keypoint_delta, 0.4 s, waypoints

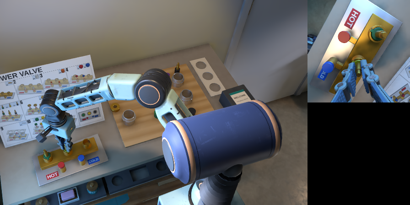R -290 1115 632, -1 100 1, -94 -1 35, 12. Base. Camera 1193, 4 79 61, 100 -5 0

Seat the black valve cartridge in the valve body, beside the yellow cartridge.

R500499500515501495485500506 B500500500
